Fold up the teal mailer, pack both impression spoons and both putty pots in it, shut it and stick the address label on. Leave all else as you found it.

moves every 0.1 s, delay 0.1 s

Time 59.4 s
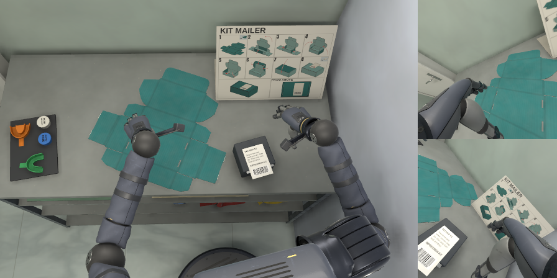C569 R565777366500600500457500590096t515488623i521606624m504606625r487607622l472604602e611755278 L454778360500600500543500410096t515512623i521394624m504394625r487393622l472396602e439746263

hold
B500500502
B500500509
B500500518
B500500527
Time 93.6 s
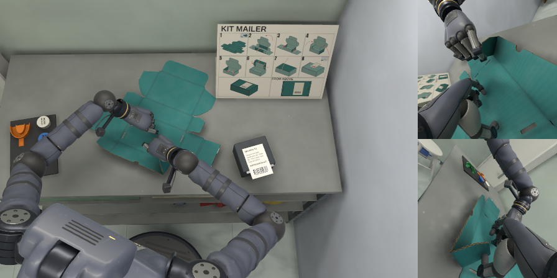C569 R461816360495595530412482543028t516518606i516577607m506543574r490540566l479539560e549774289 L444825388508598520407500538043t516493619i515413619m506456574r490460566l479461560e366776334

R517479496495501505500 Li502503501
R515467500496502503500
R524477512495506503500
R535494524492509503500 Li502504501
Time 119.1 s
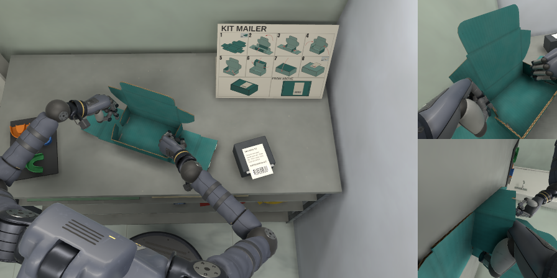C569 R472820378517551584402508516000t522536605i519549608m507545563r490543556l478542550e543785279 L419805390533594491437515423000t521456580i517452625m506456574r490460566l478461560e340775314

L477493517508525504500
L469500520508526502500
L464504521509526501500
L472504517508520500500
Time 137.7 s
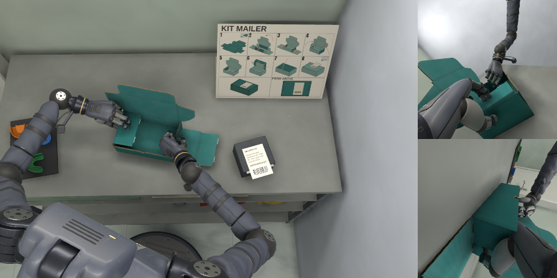C569 R473820378518547586402508516000t521535606i519549609m507545563r490542556l478542550e542786278 L424810383550586492415551515037t515480624i524428626m506427625r490460566l479461560e349776324

hold
hold
L500510500500499503500t500503500i500496500m500497501
L500516498500498505500t500505500i500495500m500495501
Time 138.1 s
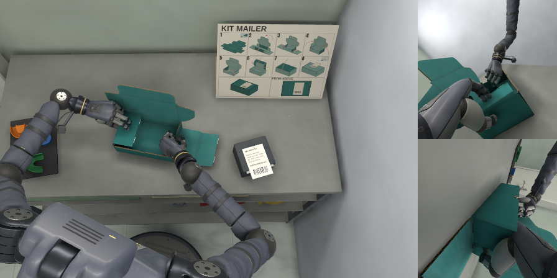C569 R473820378518547586402508516000t521535606i519549609m507545563r490543556l478542550e542786278 L425810383550586492415550516037t515480624i524428626m506427625r490460566l479461560e349776324

L500517499500499506500t500504500m500495501
L500515501501499506500t500502500i500498500m500497500
L502515501501500506500e499497502
L504515501501500506500
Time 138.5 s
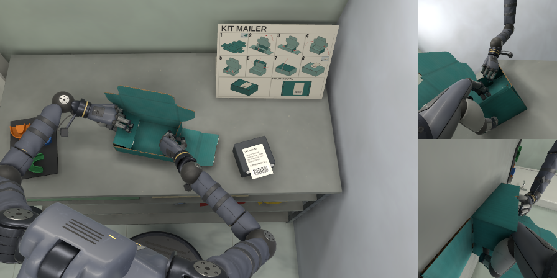C569 R473820378518547586402508516000t521535606i519549609m507545563r490542556l478542550e542786278 L424816382543590494411544514047t515484624i524422626m506421626r490460566l479461560e348776323

L505517500500500505500m500501500
L505520500499500504500m500502499
L505520500i500502499r500500504
L506519499r500500505
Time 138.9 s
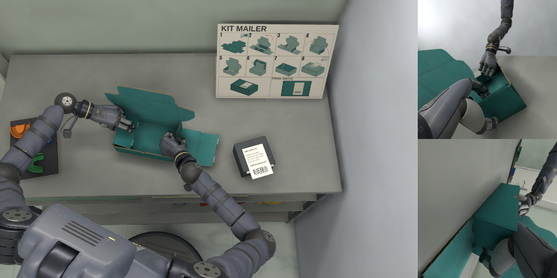C569 R473820378518547586402508516000t521535606i519549609m507545563r490543556l478542550e542786278 L425817382539592497409539515048t515484624i524421626m506421626r490459560l479461560e348775323

L505519499496501502500m500501500r500500507
Li500501500r500501508
Lr500501509
Lr500501510
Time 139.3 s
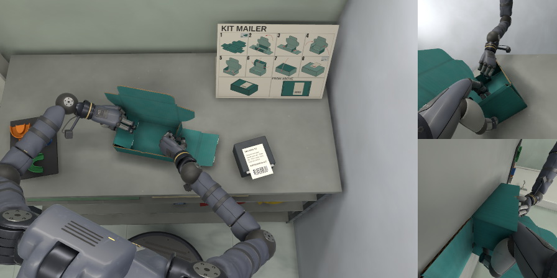C569 R473820378518547586402508516000t521535606i519549609m507545563r490543556l478542550e542786278 L426817382538592498409538516047t515484624i524423625m506422625r490458558l479461560e348775323

Li500501501r500501511
Lr500501512
Lr500500513
Lr500499514
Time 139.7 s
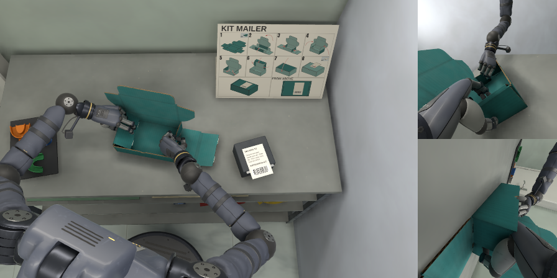C569 R473820378519547586402508516000t521535606i519549609m507545563r490542556l478542550e542786278 L426817382538592499409538516046t515484624i524423626m506422625r490460560l479461560e348775323

Lr500499514
Lr499499514
L503517500495501503500t500495500i500506500m500505500r499500508
L503517500496501508500r500500504
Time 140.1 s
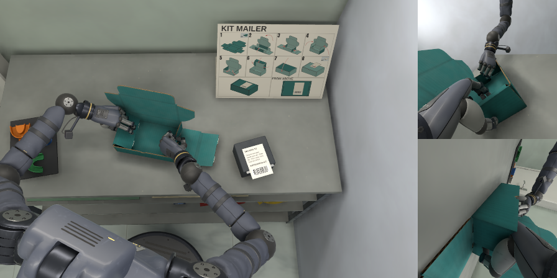C569 R473820378519547586402508516000t521535606i519548609m507545563r490542556l478542550e542786278 L426817382538592499409538516046t515484624i524423626m506423625r490460564l479461560e348775323

L502517500497501513500t500495500i500501499m500505500r500499502
L501516501498501516500t500501500m500505500
L499516501498501518500t500499500i500503500m500501500
L498515501498500518500t500493499i499507500m500502500r500500505l500500499
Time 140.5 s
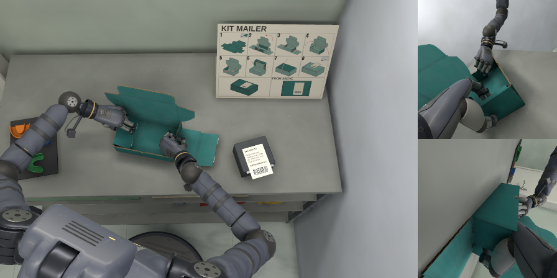C569 R473820378518547586402508517000t521535606i519548609m507545563r490542556l478542550e542786278 L425818382525597500404525516038t515480625i524426625m506428625r490459560l479461560e347773326

L498514501499500517500m500502499r500500504l500500498
L498513501499501515500t500493499i500505499m500503499r500500504
L498510501498501512500t500495499i500505499m500503499
L498504500m500503500r500500505
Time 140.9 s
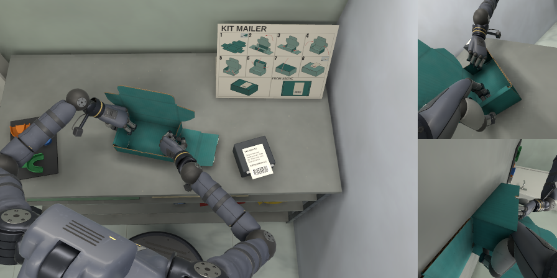C569 R473820378519547586402508517000t520535606i519548609m507545563r490542556l478542550e542787278 L424819382503600503401502516027t515473624i523431625m506431624r490459558l478461558e348769330

L498500500497500502500i500504500l501500499
L497499501497500496500t500498500i500504500m500502500
L496499502497500491500i500504499m500503499
L496499503497500489500t500498500i499505499
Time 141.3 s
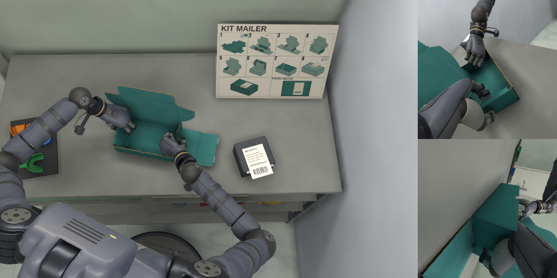C569 R473820378518547586402508516000t520535606i519549609m507545563r490543556l478542550e542787277 L424818382500600501401500516022t515470623i524433626m506433625r490459562l479461557e348768331

L497500503498500489500t500497500i499505499m500504500
L498500503498499491500t500496499i499505499m500504500r500500499
L498500503499499494500t500494499i499506499m500505499l500499499
L498500503499500495500t501493498i500507498m500505498
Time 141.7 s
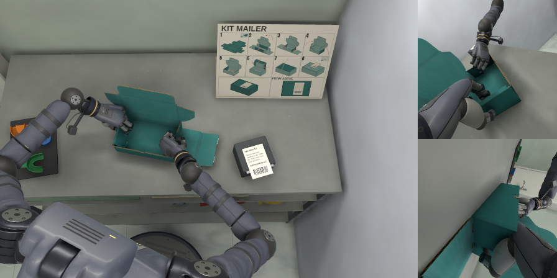C569 R473820378518547586402508516000t521535606i519549609m507545563r490542556l478542550e542787277 L423817382515599498402515516018t515468623i523436625m506435625r490459563l479461557e347770327

L499502502t501492498m500505498
L502507501500500502500t500491497i499507498m500505498r500500499
L504511501501500506500m499505499l500500499
L504514501501500508500t500489497i499505499
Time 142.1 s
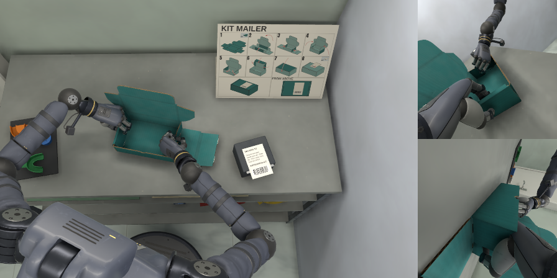C569 R473820378518547586402508516000t521535606i519549609m507545563r490542556l478542550e542787277 L423817382518598498403518515011t516466623i524440624m507439624r490459561l479460556e347771327

L504517501500500507500t500488496m500503499
L504517501t501487496i499505498m500504498r500499501
Lt501486496i499505499
R501514501 L504516501497501502500i499505499l501500499
